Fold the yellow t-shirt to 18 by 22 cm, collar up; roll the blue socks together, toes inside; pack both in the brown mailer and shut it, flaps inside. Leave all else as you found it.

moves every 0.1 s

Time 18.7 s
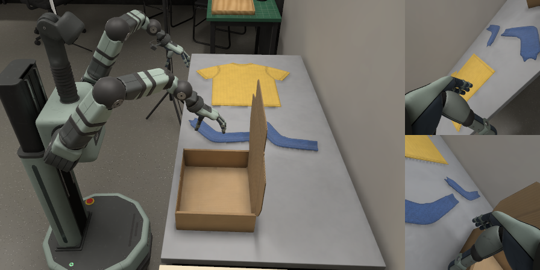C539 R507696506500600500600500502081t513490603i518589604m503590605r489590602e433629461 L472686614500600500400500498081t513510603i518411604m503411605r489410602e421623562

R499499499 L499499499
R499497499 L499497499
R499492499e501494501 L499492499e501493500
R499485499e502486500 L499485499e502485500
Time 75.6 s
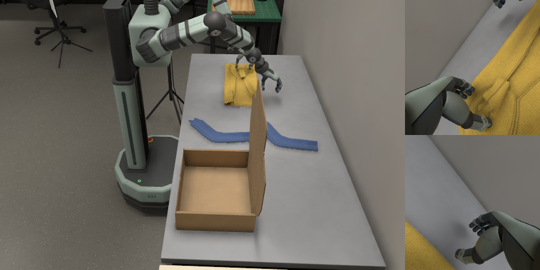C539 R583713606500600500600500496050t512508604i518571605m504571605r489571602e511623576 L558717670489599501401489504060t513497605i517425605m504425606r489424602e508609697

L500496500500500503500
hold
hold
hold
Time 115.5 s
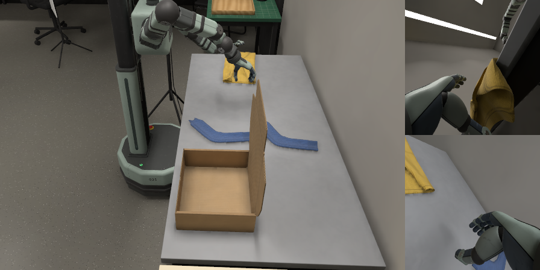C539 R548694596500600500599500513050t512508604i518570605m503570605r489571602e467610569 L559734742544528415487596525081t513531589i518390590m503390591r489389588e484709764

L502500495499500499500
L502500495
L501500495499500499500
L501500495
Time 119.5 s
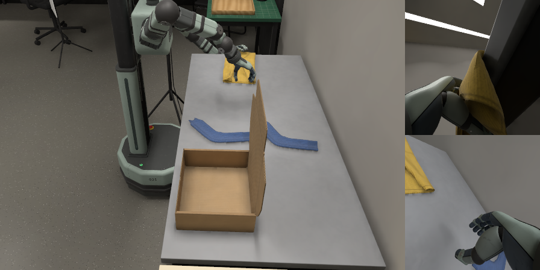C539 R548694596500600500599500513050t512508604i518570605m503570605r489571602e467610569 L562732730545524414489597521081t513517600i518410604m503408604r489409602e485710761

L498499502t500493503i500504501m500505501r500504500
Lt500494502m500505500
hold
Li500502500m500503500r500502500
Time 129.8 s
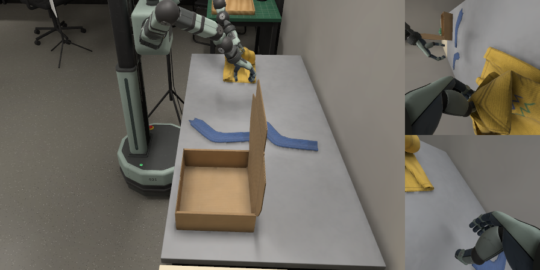C539 R548694596500600500599500513050t512508604i518570605m503570605r489571602e467610569 L552701677557581512495489599000t514468605i518454606m503456606r489461602e507617753

L496513478513500498500e512497453
L496515481513500498500e510501454
L497516483511500498500e507503456
L497517485510500499500
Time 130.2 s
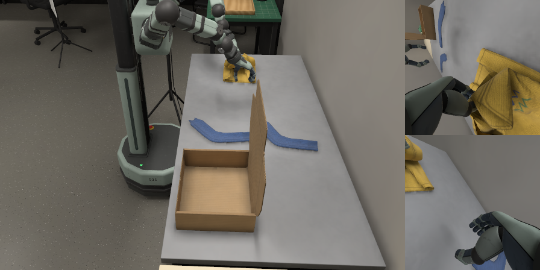C539 R548694596500600500599500513050t512508604i518570605m503570605r489571602e467610569 L551708669559576526495471596000t514468605i518454606m503457606r489461602e511616733

L497516487510500499500
L497514489509501499500
L497512491507501499500
L498507496504500499500
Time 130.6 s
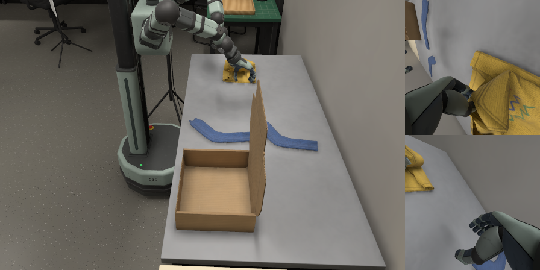C539 R548694596500600500599500513050t512508604i518570605m503570605r489571602e467610569 L550714664560572535495460591000t514468605i518454606m503457606r489461602e512619719

hold
hold
hold
hold
L500499501
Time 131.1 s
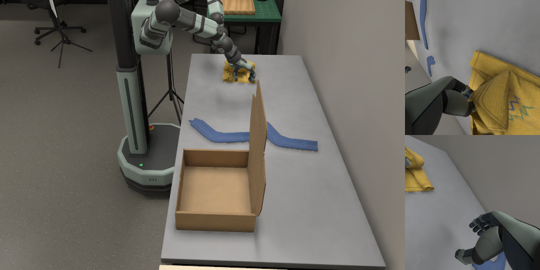C539 R548694596500600500599500513050t512508604i518570605m503570605r489571602e467610569 L550714664560572535495460591000t514468605i518454606m503457606r489461602e512619717

hold
hold
L499500502
hold
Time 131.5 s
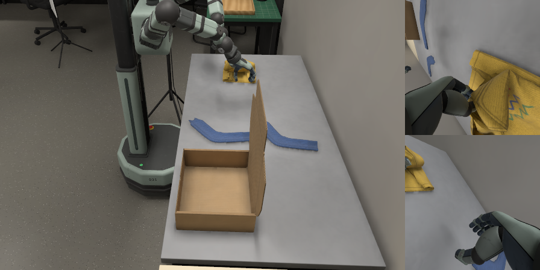C539 R548694596500600500599500513050t512508604i518570605m503570605r489571602e467610569 L550715665560572535495460591000t514468605i518454606m503457606r489461602e512619717

hold
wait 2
L499500499t504461476i497524487m501512493r500499500
L499501497t502474488i498516493m500507496r500497500
L499502496t499494498i499502498m500498499r500490501
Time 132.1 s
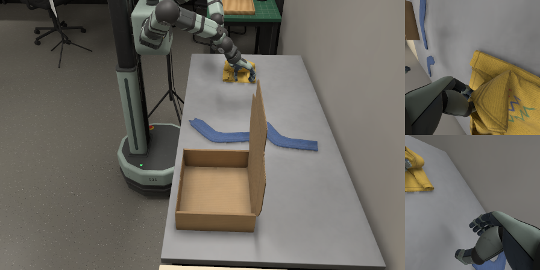C539 R548694596500600500599500513050t512508604i518570605m503570605r489571602e467610569 L550715664560572535495460591000t514468605i520454606m502456606r489460602e512620717

L500502496t498498499i499501499r500494500
L500502497t498501499i498498499m501495499r500493500
L499502497t498499499i499501499m501499499r500499499
L499502497t499502499i499498499m501496500r500496500
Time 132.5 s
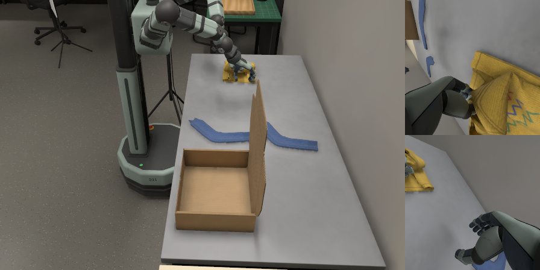C539 R548694596500600500599500513050t512508604i518570605m503570605r489571602e467610569 L550716662560572535495460591005t513470605i518452606m503452605r489453602e512621715

L499502497m500498500r500498500
L499501497t499505499i499495498m500495500r500494500
L500501496t500508499i500492499m500493500r500492500
L500500492498500500500t500510500i500490500m500491500r500491500
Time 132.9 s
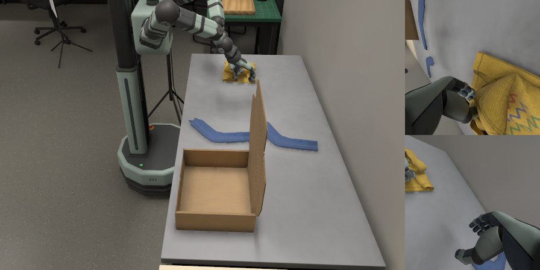C539 R548694596500600500599500513050t512508604i518570605m503570605r489571602e467610569 L551717660560572535494460591017t512475603i517446604m504446605r489446602e512622713

L499500489496500500500t501511500i501489501m500490500r500490500
L499499486495500500500t501510501i501490501m500490500r500490500
L498499485495500500500r500492500
L498499485494500501500
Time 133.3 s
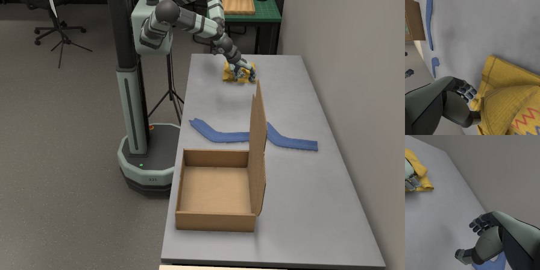C539 R548694596500600500599500513050t512508604i518570605m503570605r489571602e467610569 L550717653560574530495466594038t513486604i518435605m504435605r489435602e513624711

L498499484494500501500i500499500
L498499483493500501500
L497499483493500501500e504509499
L496499483493500500500e504510500
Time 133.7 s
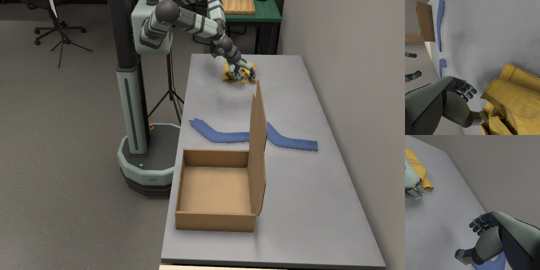C539 R548694596500600500599500513050t512508604i518570605m503570605r489571602e468609569 L549717645558578522495476597040t513487604i518434605m504434605r489434602e514626710

L496498484492500500500e503508499
L496497484492500501500e502507498
L498494484493500501500
L498491485493500501500
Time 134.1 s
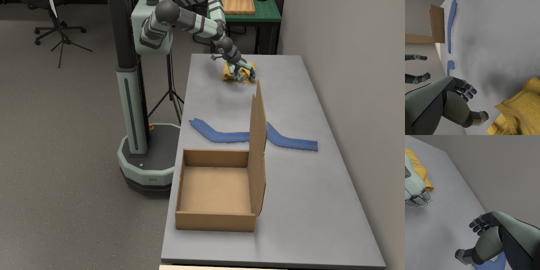C539 R548694596500600500599500513050t512508604i518570605m503570605r489571602e467610569 L548716637557581514495487599040t513487604i518434605m504434605r489434602e514629710

L497487487493500501500
L497485493493500500500
L497484498494500500500
L498483501494500501500
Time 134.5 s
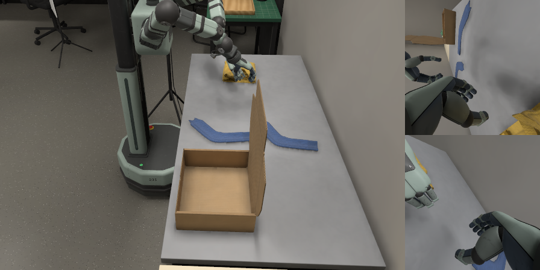C539 R548694596500600500599500513050t512508604i518570605m503570605r489571602e467610569 L547709634557582506495496600040t513487604i518434605m504434605r489434602e514627712

L498483503495500501500
L498483503495500501500
L498482503495500500500
L498482504495500500500
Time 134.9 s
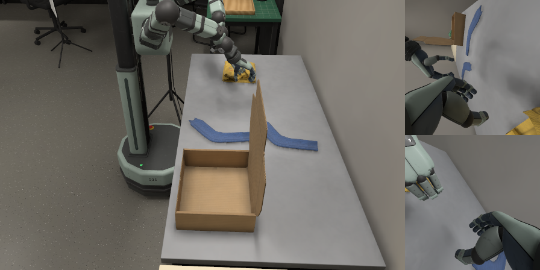C539 R548694596500600500599500513050t512508604i518570605m503570605r489571602e467610569 L547702635556583499495504600040t513487604i518434605m504434605r489434602e514623718

L498483505496500501500e501497514
L499489503497500500500
L499496502499500500500
hold
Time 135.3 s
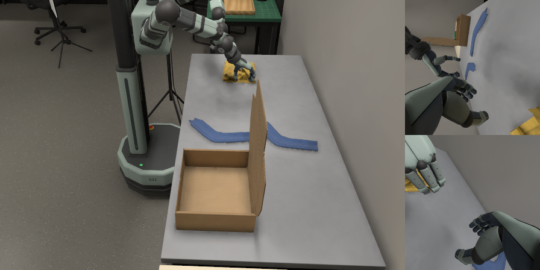C539 R548694596500600500599500513050t512508604i518570605m503570605r489571602e467610569 L547699635555583497495507600040t513487604i518434605m504434605r489434602e514622722

hold
L500499504499496501500t500502500i500498500m500498500r500498500
L501498508499493503500t500505500i500495500m500495500r500495500
L502497510498491504500t500508500i500492500m500492500r500492500
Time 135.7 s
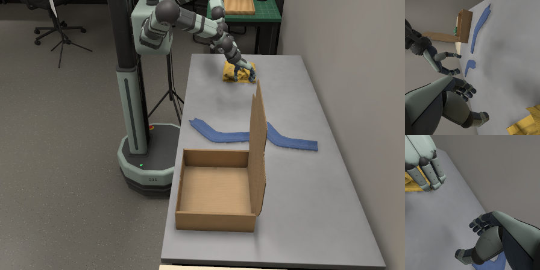C539 R548694596500600500599500513050t512508604i518570605m503570605r489571602e467610569 L547698637553585499488508599046t513490605i518431605m504431605r489431602e514622722

L502497511498489505500t500511500i500490500m500490500r500490500
L502497512498488505500t500512500i500489500m500489500r500489500
L502498514498487505500t500512500i500489500m500488500r500489500
L502498515498486506500t500509500m500491500r500491500
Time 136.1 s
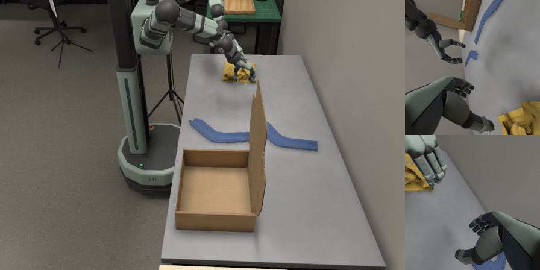C539 R548694596500600500599500513050t512508604i518570605m503570605r489571602e467610569 L548698643545589506469509595074t513504605i518418605m503418605r489418603e513620723

L502498516498485506500i500495500
L503498518498484507500
L504498519497484507500
L504498520497484507500
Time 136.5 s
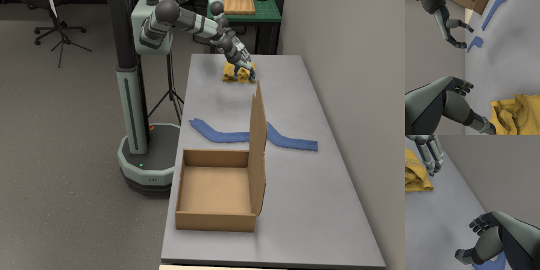C539 R548694596500600500599500513050t512508604i518570605m503570605r489571602e467610569 L550697649535593511449509586080t513507604i518414605m503415605r489414603e513619725

L504498521498484507500
L503498522498483507500e501501507
L503499522497483507500
L504500523497483507500
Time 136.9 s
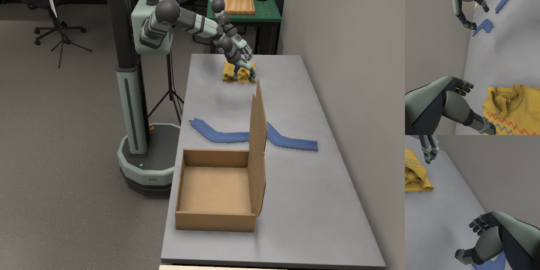C539 R548694596500600500599500513050t512508604i518570605m503570605r489571602e467610569 L551697660519597514427505568080t513507604i518414605m503415605r489414603e513619729

L504500523498483507500
L503499523497483506500
L503500523496484505500
L503502523495485504500
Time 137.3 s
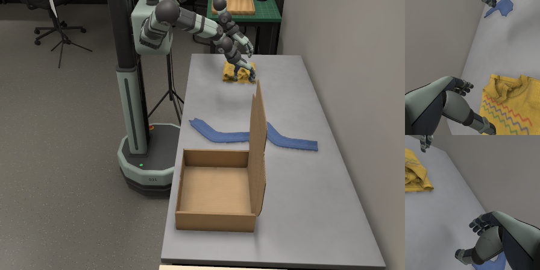C539 R548694596500600500599500513050t512508604i518570605m503570605r489571602e467610569 L553697669507599512412501547080t513507604i518414605m503415605r489414603e513618733

L502505523494485502500
L502507523495485502500
L502507522495486502500
L501507520496488501500
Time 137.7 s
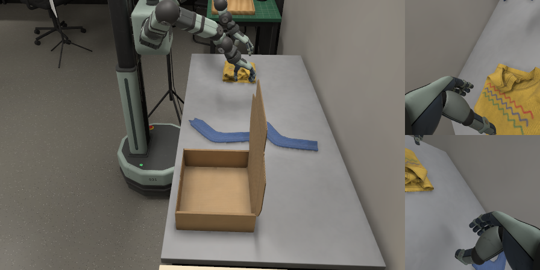C539 R548694596500600500599500513050t512508604i518570605m503570605r489571602e467610569 L554700677503600506404501529080t513507604i518414605m503415605r489414603e513620739

L501507519496489501500e502509513
L501506517496490501500
L501505515497492501500
L500503509498495501500
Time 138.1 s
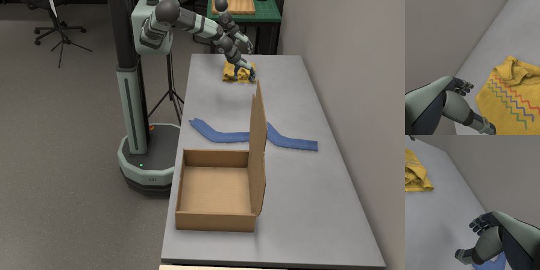C539 R548694596500600500599500513050t512508604i518570605m503570605r489571602e467610569 L555703685501600500401500515080t513507604i518414605m503415605r489414603e513623744

hold
hold
hold
L494504498500498501500
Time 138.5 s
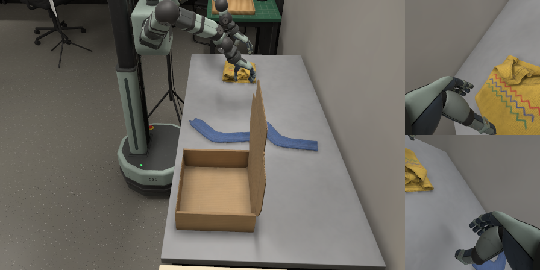C539 R548694596500600500599500513050t512508604i518570605m503570605r489571602e467610569 L555703685500600500401500512080t513507604i518414605m503415605r489414603e513623744

L489510494501495503500
L486515490501494504500
L485517488500493504500
L487519488500493504500
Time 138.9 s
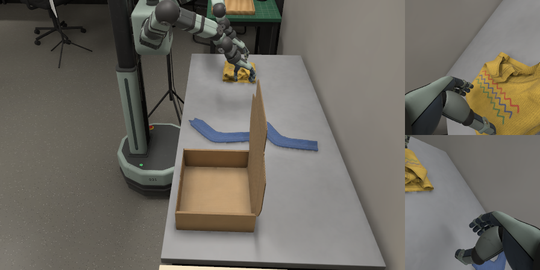C539 R548694596500600500599500513050t512508604i518570605m503570605r489571602e467610569 L549710680494600500400494503080t513507604i518414605m503415605r489414603e515625736

L489519488500495503500
L492517489
L495513490
L497508489500500500500
